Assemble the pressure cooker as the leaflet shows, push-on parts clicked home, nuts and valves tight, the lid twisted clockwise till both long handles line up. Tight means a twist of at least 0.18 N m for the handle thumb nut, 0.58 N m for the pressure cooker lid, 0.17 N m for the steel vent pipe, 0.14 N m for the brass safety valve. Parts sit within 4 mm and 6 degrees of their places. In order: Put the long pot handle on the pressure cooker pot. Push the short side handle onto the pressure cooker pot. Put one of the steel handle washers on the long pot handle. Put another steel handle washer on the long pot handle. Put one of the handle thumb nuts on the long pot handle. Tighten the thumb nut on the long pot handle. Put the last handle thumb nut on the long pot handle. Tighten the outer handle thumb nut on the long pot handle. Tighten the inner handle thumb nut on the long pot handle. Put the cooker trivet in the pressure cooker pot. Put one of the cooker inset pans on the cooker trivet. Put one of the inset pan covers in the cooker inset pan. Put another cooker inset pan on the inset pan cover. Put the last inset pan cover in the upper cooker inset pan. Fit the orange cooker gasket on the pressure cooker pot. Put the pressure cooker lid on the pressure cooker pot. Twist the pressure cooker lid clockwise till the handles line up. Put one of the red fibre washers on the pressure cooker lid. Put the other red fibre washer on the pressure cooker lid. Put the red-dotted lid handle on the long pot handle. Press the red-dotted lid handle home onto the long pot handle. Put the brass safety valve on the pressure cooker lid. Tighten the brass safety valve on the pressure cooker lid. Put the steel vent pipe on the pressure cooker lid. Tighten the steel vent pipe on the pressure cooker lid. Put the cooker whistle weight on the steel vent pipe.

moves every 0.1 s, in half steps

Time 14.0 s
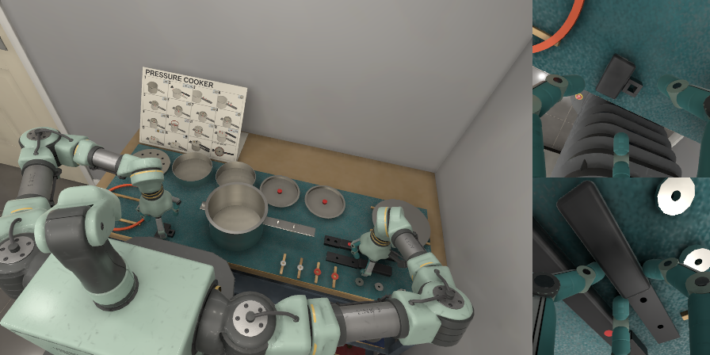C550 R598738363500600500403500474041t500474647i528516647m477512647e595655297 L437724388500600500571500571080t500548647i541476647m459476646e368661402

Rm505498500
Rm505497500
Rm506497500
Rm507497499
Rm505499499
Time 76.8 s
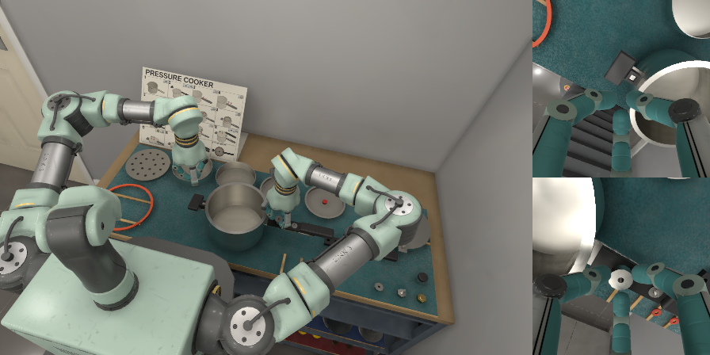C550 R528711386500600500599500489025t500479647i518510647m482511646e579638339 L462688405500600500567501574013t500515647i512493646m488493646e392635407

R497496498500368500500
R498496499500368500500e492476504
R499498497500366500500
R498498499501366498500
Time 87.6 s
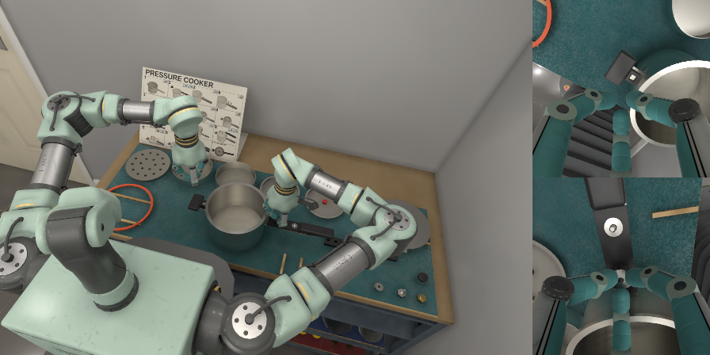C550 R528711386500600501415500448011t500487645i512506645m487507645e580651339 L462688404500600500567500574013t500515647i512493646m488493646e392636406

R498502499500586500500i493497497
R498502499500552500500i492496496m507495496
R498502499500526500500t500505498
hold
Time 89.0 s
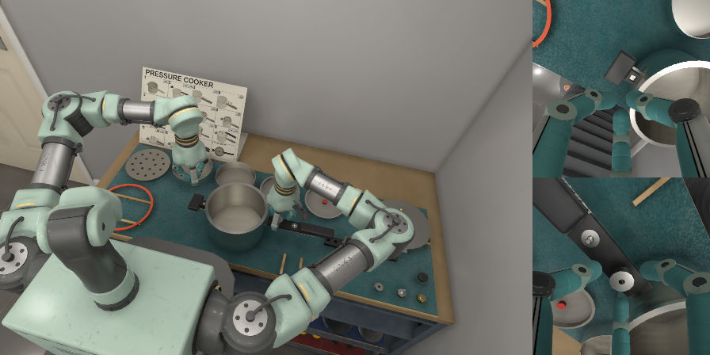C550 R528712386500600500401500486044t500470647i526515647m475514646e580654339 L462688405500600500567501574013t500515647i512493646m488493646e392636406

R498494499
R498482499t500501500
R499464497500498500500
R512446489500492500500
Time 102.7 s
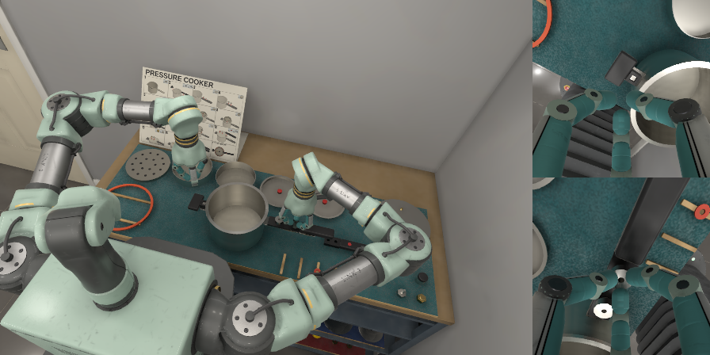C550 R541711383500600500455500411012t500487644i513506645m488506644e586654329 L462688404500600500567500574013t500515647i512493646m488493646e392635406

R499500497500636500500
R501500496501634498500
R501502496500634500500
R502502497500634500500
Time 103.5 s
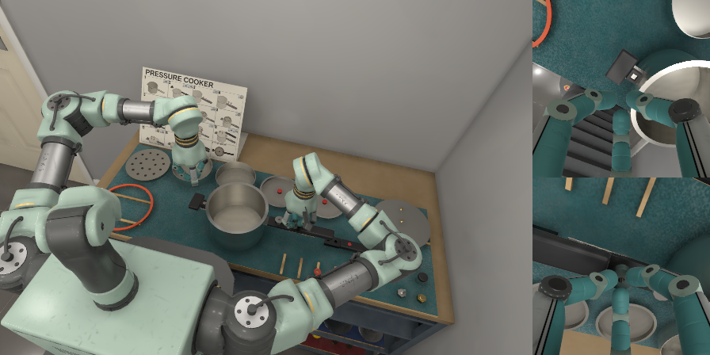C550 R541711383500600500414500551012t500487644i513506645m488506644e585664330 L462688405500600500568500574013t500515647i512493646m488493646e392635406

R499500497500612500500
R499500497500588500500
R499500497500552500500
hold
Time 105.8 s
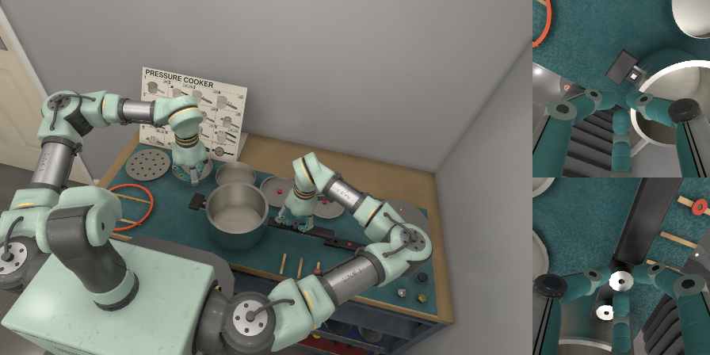C550 R541711383500600500468500405026t500480647i519511647m482510647e586653329 L462688404500600500567501574013t500515647i512493646m488493646e392635406

R497498498500366500500
R498498499500366500500
R497498498500368500500
R498496499501368498500
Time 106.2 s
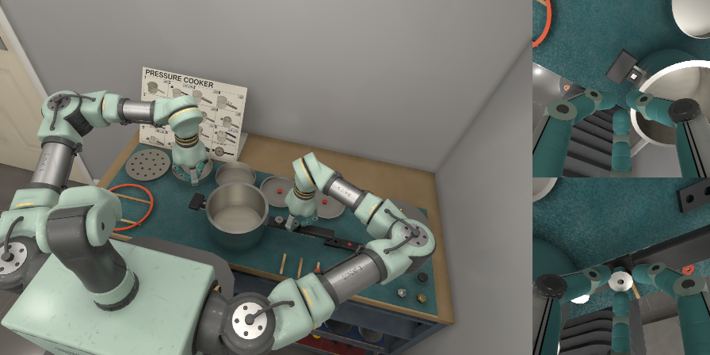C550 R541711383500600500548500412026t500480647i519511647m482510647e586649329 L462688404500600500567501574013t500515647i512493646m488493646e392635406

R497496498500368500500
R498496499500366500500
R497498498498366499500
R498496499501366498500
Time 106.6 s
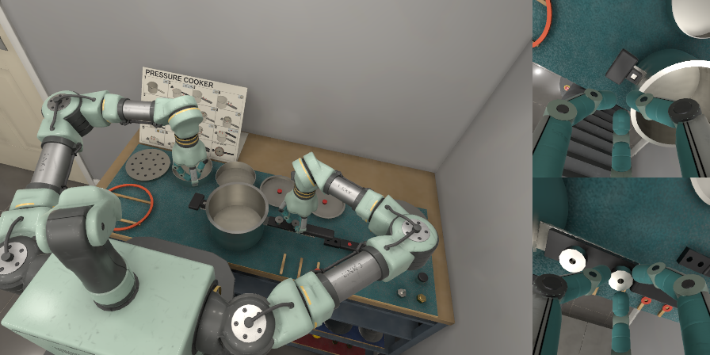C550 R541711383500600500597500475026t500480647i519511647m482510647e586645329 L462688404500600500567501574013t500515647i512493646m488493646e392635406

R498496499500368500500
R498496499500368500500
R498498499500368500500
R497498498500366500500
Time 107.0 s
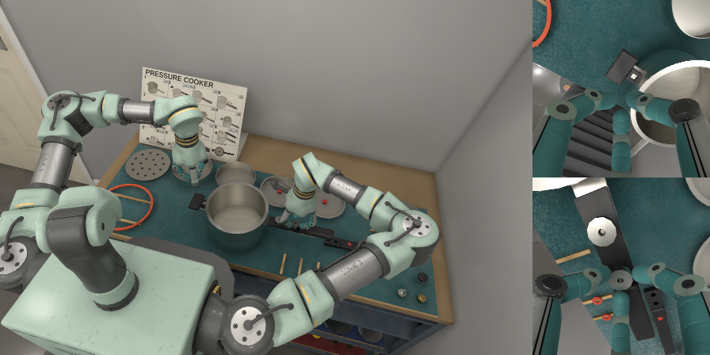C550 R541711383500600500584500554026t500480647i519511647m482510647e585641329 L462688404500600500567501574013t500515647i512493646m488493646e392635406

R498496499500366500500
R498496499498370499500
R498498499499390497500
R497502498500416500500
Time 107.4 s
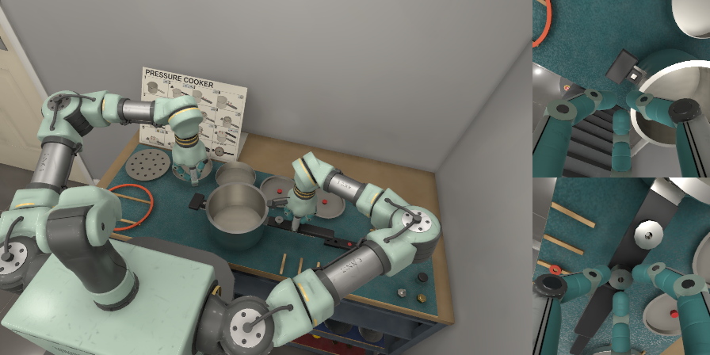C550 R541711383500600500521500598026t500480647i519511647m482510647e584638330 L462688404500600500567501574013t500515647i512493646m488493646e392635406

R497500498500450500500
hold
hold
hold
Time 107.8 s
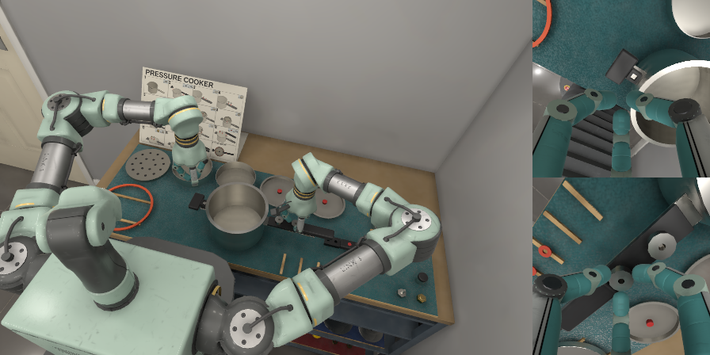C550 R541712383500600500500500600026t500480647i519511647m482510647e584637330 L462688404500600500567501574013t500515647i512493646m488493646e392635406

Rt500504500i496498500m504498500
Rt500505498i493496497m507496497
Rt500517492i478487487m522488487
Rt500527484i468481475m532482475
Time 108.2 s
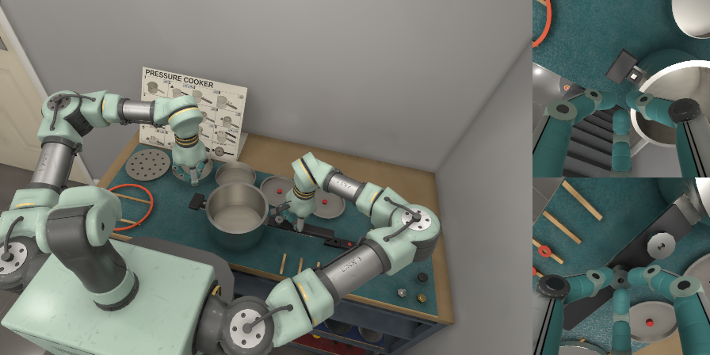C550 R541711383500600500500500600011t500487644i512507644m489507644e584637330 L462688404500600500567501574013t500515647i512493646m488493646e392635406

R499500497500504500500t500525485i472483478m528483478
R498502496500522500500t500520487i472484478
R498502496500548500500t500521486i472484477m528484477
R498502496500584500500t500520487i472484478m527484478
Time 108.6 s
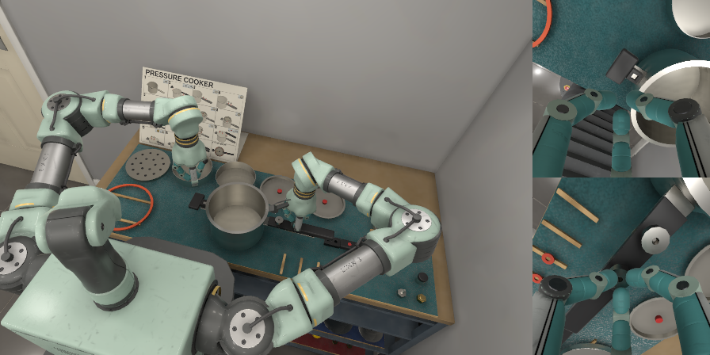C550 R541711383500600500517500599011t500487644i512507645m489507644e584638330 L462688404500600500567500574013t500515647i512493646m488493646e392635406

R498502496500612500500i473484478
R498502496500630500500i473484479m527485479
R497502498500634500500e499514504
R497502498502634501500
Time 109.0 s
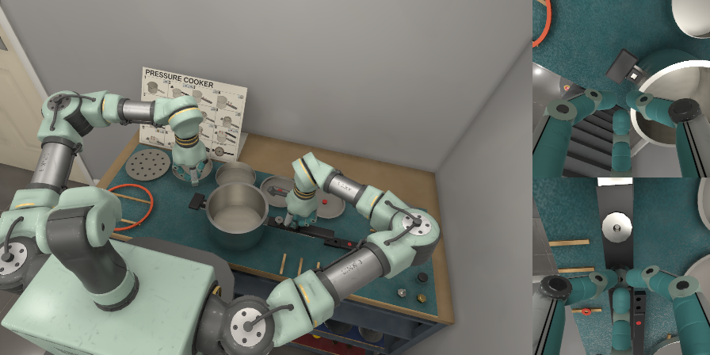C550 R541711383501600500581500559011t500487644i512507645m488507644e585641329 L462688404500600500567500574013t500515647i512493646m488493646e392635406

R496502499502634501500
R496502499502634501500
R496502499500636500500
R496502502502636501500
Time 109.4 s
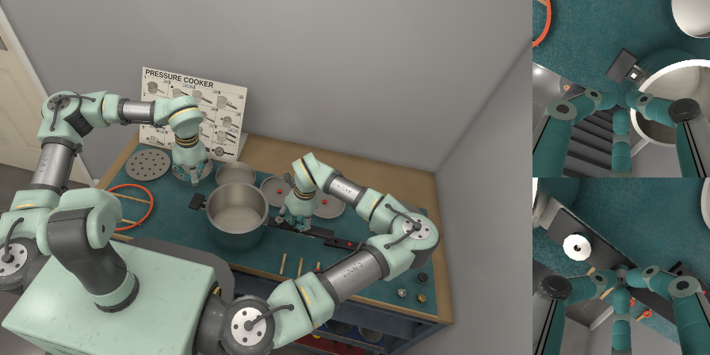C550 R541711382501600500598499481011t500487644i512507645m488507644e585643329 L462688404500600500568500574013t500515647i512493646m488493646e392636406

R496502502502636501500
R496502502502634501500t500519488i474485479m526484479
R497502501502634501500
R497502501502634501500
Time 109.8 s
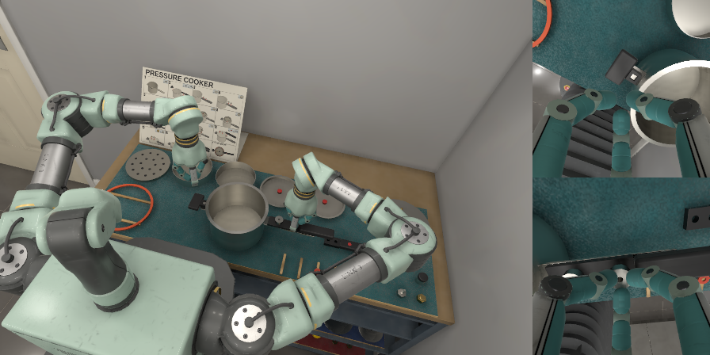C550 R541711383500600500553500415012t500487644i512507645m488507644e586648329 L462688404500600500567500574013t500515647i512493646m488493646e392636406

R497502501502634501500
R497500501500636500500
R499500502501636498500
R500500500501636498500
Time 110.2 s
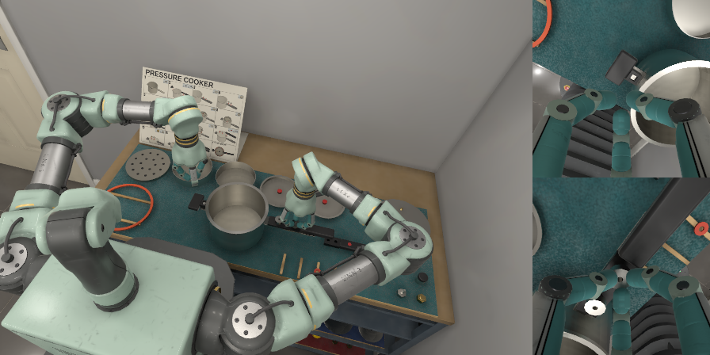C550 R541711383500600499474500403012t500487644i512507645m488507644e586652329 L462688404500600500567501574013t500515647i512493646m488493646e392636406

R500500500503634499500
R501500498502634501500
R501500498500634500500
R501500498500636500500
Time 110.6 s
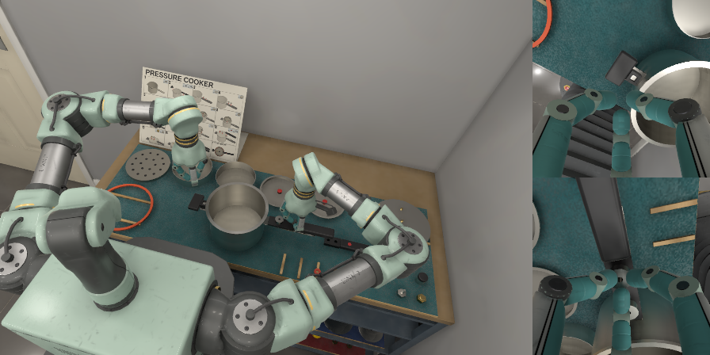C550 R541711383500600500412500453012t500487644i512507645m488507644e586657329 L462688405500600500567500574013t500515647i512493646m488493646e392636406

R501500496500636500500
R501500496500636500500
R501500496500636500500
R502500497498636499500
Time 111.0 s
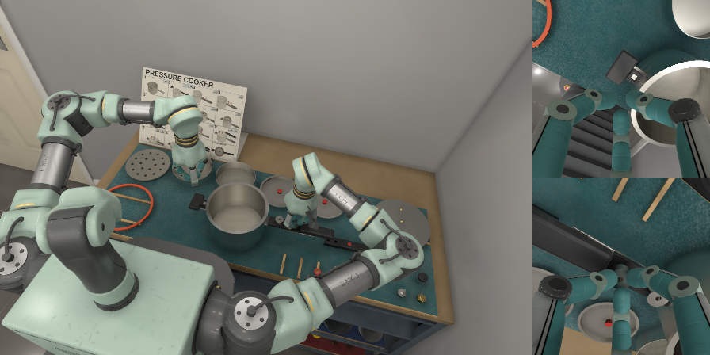C550 R541711383500600501406500533012t500487644i512507645m488507645e585662330 L462688405500600500567500574013t500515647i512493646m488493646e392635406

R501500496500632500500
R501500496500612500500
R501500496500588500500
R499500497498552499500
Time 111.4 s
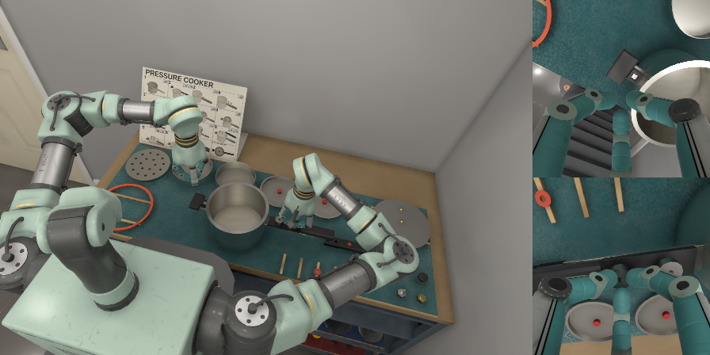C550 R541711383500600501445500583012t500487644i512507645m489507645e585667330 L462688405500600500567500574013t500515647i512493646m488493646e392635406

hold
hold
R498500496500502500500
hold
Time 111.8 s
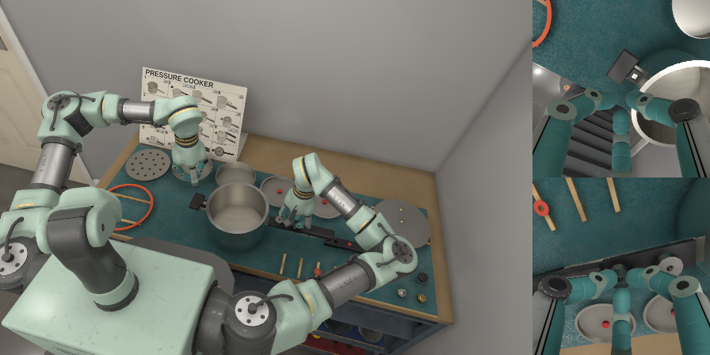C550 R541711383500600500450500586012t500487644i512507645m488507645e584667330 L462688404500600500567500574013t500515647i512493646m488493646e392635406

hold
Ri474485480m526485480
Rt500514492i480488486m519488486
Rt500502499i494496497m506496497
Rt500494502i504502501m495502501
Rt500492503i506503502m493504502
Rt500491503i507504502m492504502
R499500497500496500500t500490504i505503502m495503502
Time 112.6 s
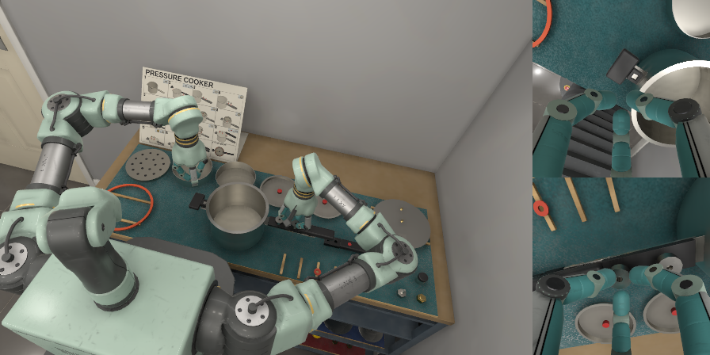C550 R541711383500600500450500587021t500484645i517510646m483510646e584667330 L462688404500600500567500574013t500515647i512493646m488493646e392636406

R499500497500476500500t500491503i501501501m499501501
R499494497500450500500t500498500
R498492499500416500500t500502499
R498494499500390500500t500503499
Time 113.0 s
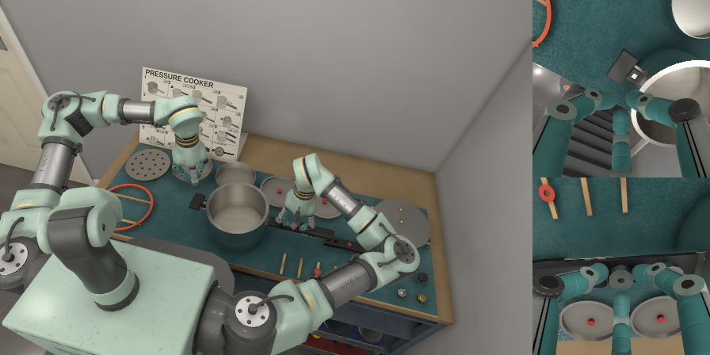C550 R541711383500600500429500571028t500477647i518511647m482511647e585665330 L462688404500600500567501574013t500515647i512493646m488493646e392636406

R498496499498374499500
R497498498498368499500
R497496498500366500500t500501500
R497496498500366500500
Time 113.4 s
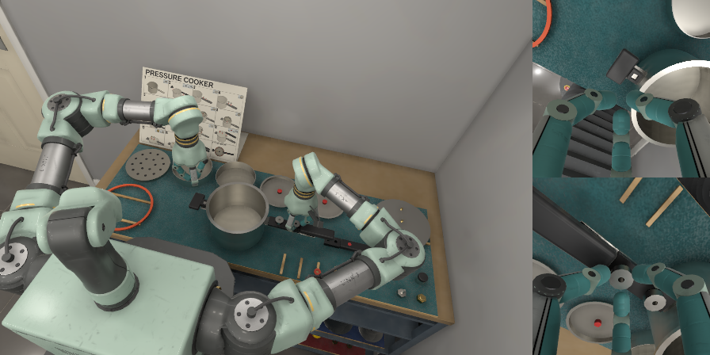C550 R541711383500600500400500499026t500479647i518511647m482511647e585660330 L462688404500600500567501574013t500515647i512493646m488493646e392635406

R499496497500368500500
R498498499501368498500
R498498499500368500500
R497496498500366500500
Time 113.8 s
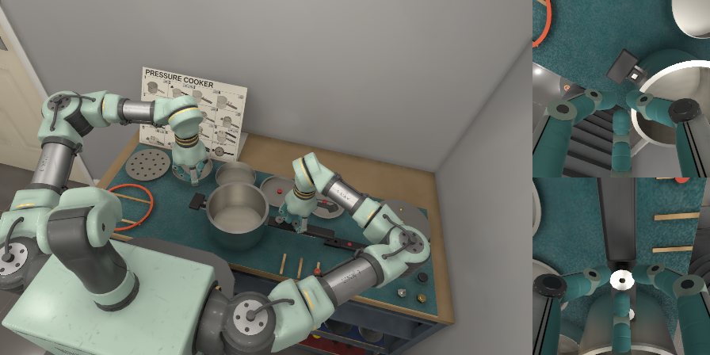C550 R541711383500600500433500426026t500480647i518511647m482511647e586655329 L462688404500600500567501574013t500515647i512493646m488493646e392635406

R498496499500366500500
R498496499500366500500
R497498498500368500500
R497496498501368498500
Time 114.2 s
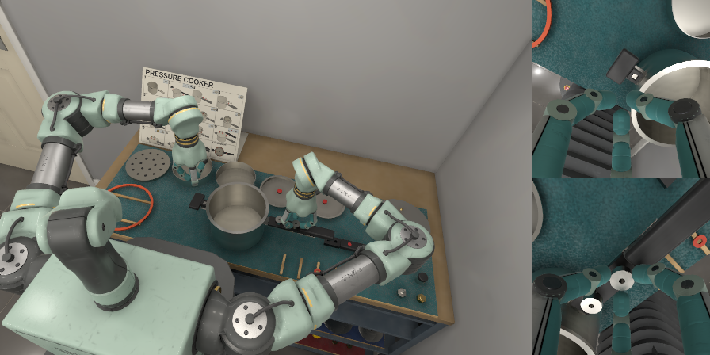C550 R541711383500600500508500400026t500480647i518511647m482511647e586651329 L462688404500600500567501574013t500515647i512493646m488493646e392636406

R497498498501368498500
R498496499500366500500
R498498499498366499500
R498496499500366500500
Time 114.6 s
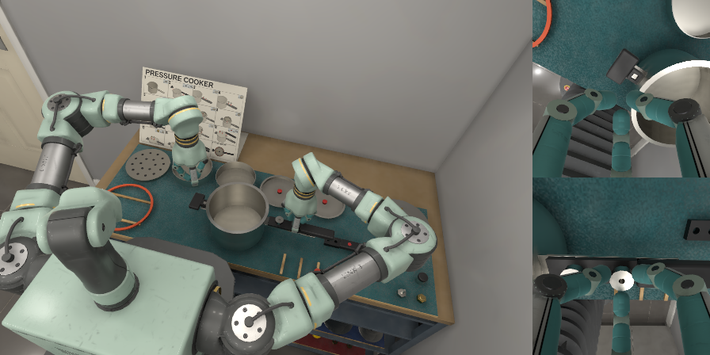C550 R541711383500600500579500438026t500480647i518511647m482511647e586647329 L462688404500600500567501574013t500515647i512493646m488493646e392636406

R498496499500368500500
R499496497500368500500
R498496499500368500500
R497498498500366500500
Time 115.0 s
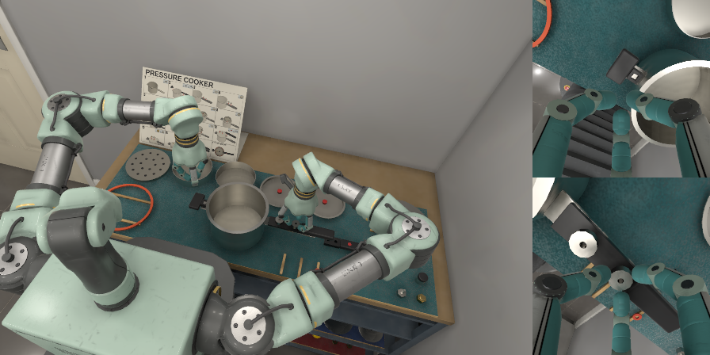C550 R541711383500600500599500515026t500480647i518511647m482511647e585643329 L462688404500600500567501574013t500515647i512493646m488493646e392636406

R497498498500366500500
R498498499500366500500
R498496499500368500500
R498496499501372498500
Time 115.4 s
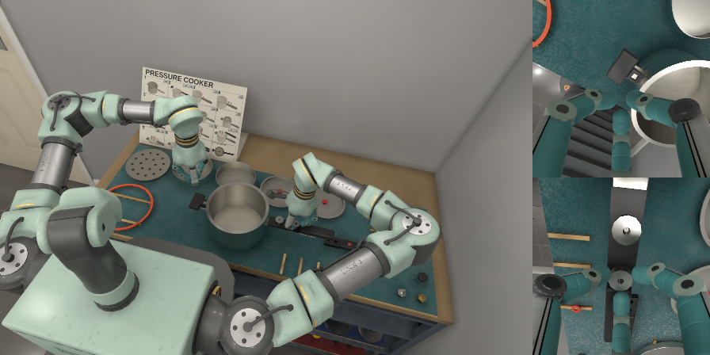C550 R541711383500600500556500583026t500480647i518511647m482511647e585640329 L462688404500600500567501574013t500515647i512493646m488493646e392636406

R497498498499390497500
R497500498498414499500
R497500498498450499500
R498500499500478500500
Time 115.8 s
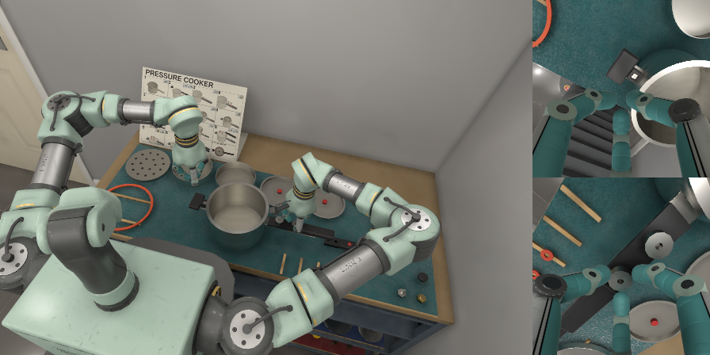C550 R541712383500600499502501600026t500480647i518511647m482511647e584637330 L462688404500600500567501574013t500515647i512493646m488493646e392636406

R498498499
hold
hold
Rt500501500i498499499m502499499
Rt500511496i486492493m514492493
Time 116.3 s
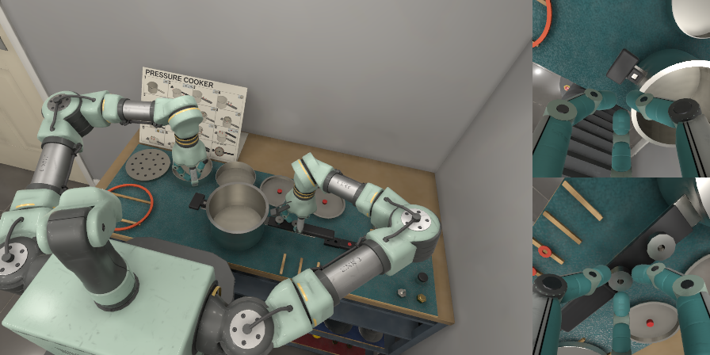C550 R541712383500600500500500600024t500480647i517510647m483510646e584637330 L462688404500600500567501574013t500515647i512493646m488493646e392636406

Rt500503500i496498500m503498500
Rt500505498i495497498m504497498
R498500499500512500500
R498502499500534500500t500505498i496497498m504497498
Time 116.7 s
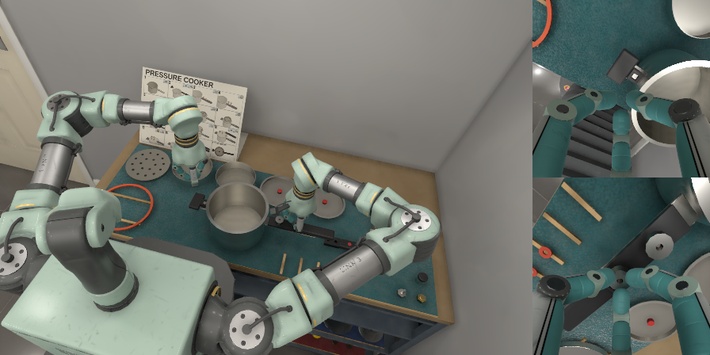C550 R541711383500600500503500600013t500485645i512506645m487507645e584637330 L462688404500600500567500574013t500515647i512493646m488493646e392636406

R499500497500566500500i495497498m505497498
R499500497500600500500t500504499i494497498m506496498e499508504
R499502497500622500500t500504499i493497497m507496497
R499502497500632500500t500505498i492496496m508495496
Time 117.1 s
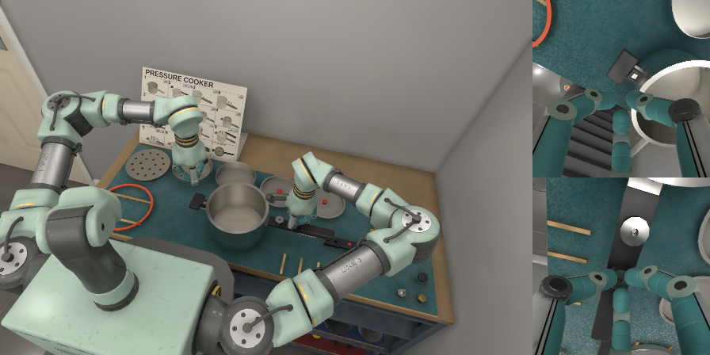C550 R541711383500600500559500581012t500487645i512506645m488508645e585638330 L462688404500600500567500574013t500515647i512493646m488493646e392635406

R498502496500634500500i491496495m509494495
R498502496500634500500t500506497i490495494m510494494
R497502498500636500500t500507496i489494493m511493493
R497502498500636500500t500508496i488494493m512492493
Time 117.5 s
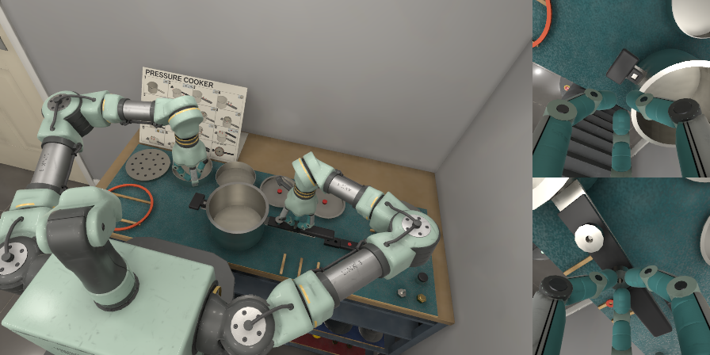C550 R541711383501600500599500512012t500487644i512506645m488508645e585642329 L462688404500600500568501574013t500515647i512493646m488493646e392635406

R497502498502636501500t500509496i487493492m513492492
R497502498502634501500t500509495i486492491m515491491
R497502498502634501500t500510495i485492491
R496502499500634500500i484491490m516490490
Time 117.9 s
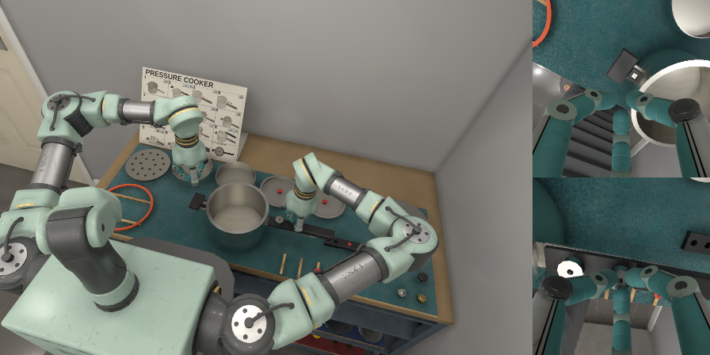C550 R541711383500600500576500435012t500487645i512506645m488508645e586646329 L462688404500600500568500574013t500515647i512493646m488493646e392635406

R496502499500634500500t500512494i483491489m517489489
R496500499500634500500i482490488m518489488
R496500499500634500500
R496500499502634501500t500511494i483491489m517489489
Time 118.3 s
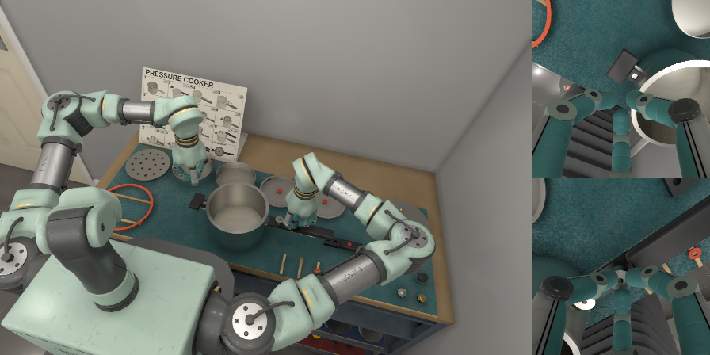C550 R541711383500600500505499400011t500488645i512506645m488508645e586650329 L462688404500600500567501574013t500515647i512493646m488493646e392635406

R494500501502636501500
R496500502503636499500t500510494i483491490m516489490
R496500502500634500500i484491490
R496500502500634500500m515490490
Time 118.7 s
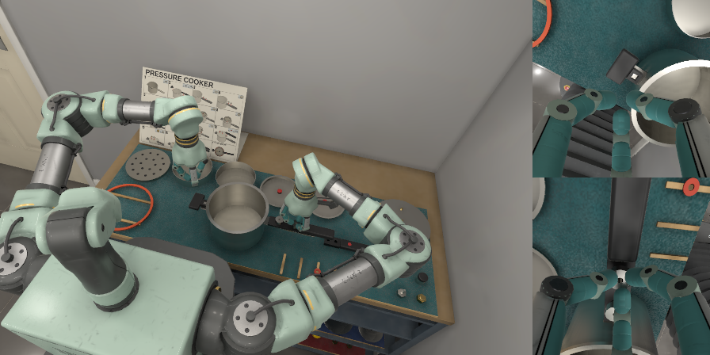C550 R541711383500600500430500429012t500487645i513506645m488508645e586655329 L462688404500600500567500574013t500515647i512493646m488493646e392635406

R497500501500634500500i484492490
R497500501501636498500
R498500499503634499500t500511494i482492489m516489489
R498500499502634501500
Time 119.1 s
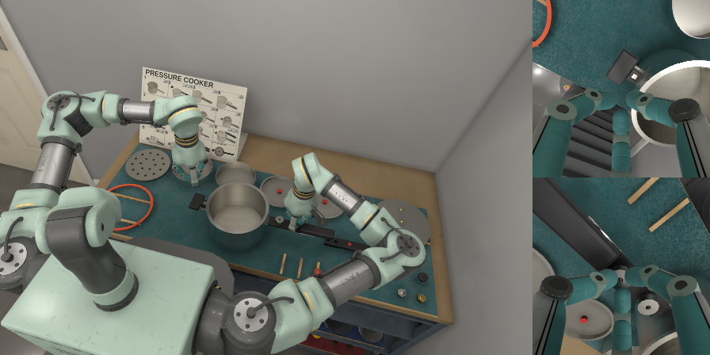C550 R541711383500600500400500502012t500487645i513506645m488508645e585660330 L462688404500600500567501574013t500515647i512493646m488493646e392635406

R500500500502634501500
R500500500500636500500
R498500499500624500500
R499500497500602500500
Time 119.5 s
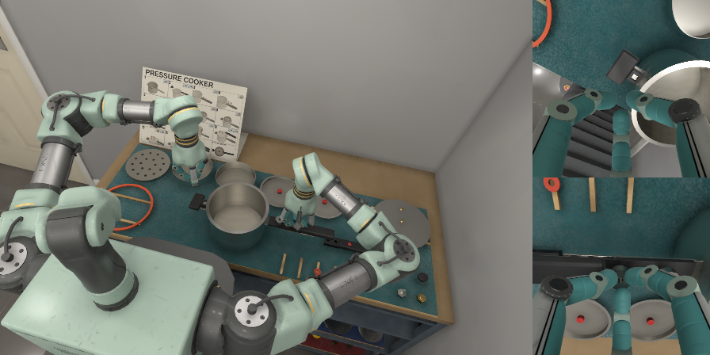C550 R541711383500600500432500573012t500487645i512506645m488508645e585665330 L462688405500600500567500574013t500515647i512493646m488493646e392635406

R499500497500568500500
R499500497500536500500
hold
hold
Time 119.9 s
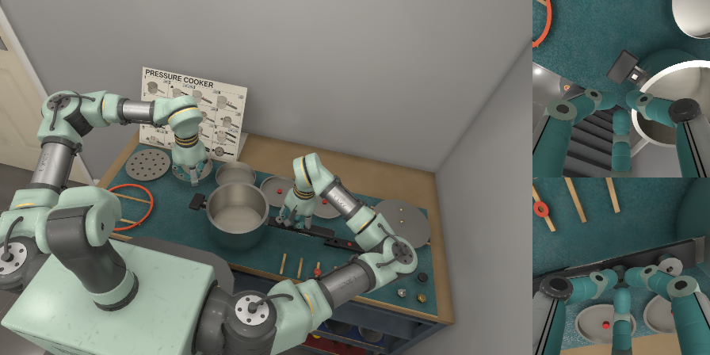C550 R541711383500600500450500587012t500487645i512506645m488508645e584668330 L462688404500600500567500574013t500515647i512493646m488493646e392635406

hold
Rt500510495i484492491m515490491
Rt500503498i492497496m507495496
Rt500495501i502502500m498500500
Rt500492502i505504501m494502501
Rt500492503i506505502m493503502
Rt500492502i506505502m493503502
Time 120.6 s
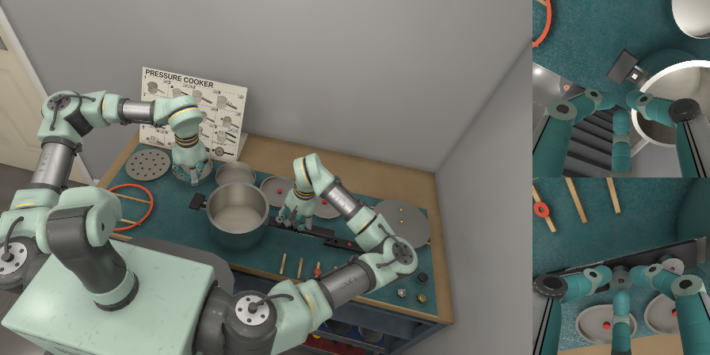C550 R541712383500600500450500587024t500480647i517509646m483510646e584668330 L462688404500600500567501574013t500515647i512493646m488493646e392635406

R497496498501486498500t500498501m497501501
R497494498501464498500i501501500m499500500
R497492498500430500500t500502500i499499500m501500500
R498494499498398499500i499499500
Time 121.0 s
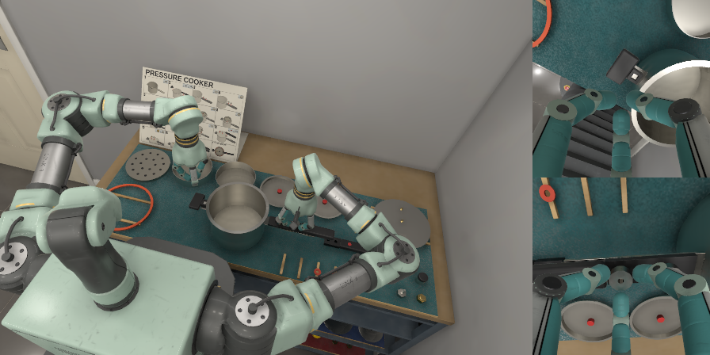C550 R541711383500600500429500570027t500479647i518511647m482511647e585666330 L462688404500600500567501574013t500515647i512493646m488493646e392635406

R498496499500374500500
R498498499500362500500
R498498499500360500500
R498496499500360500500
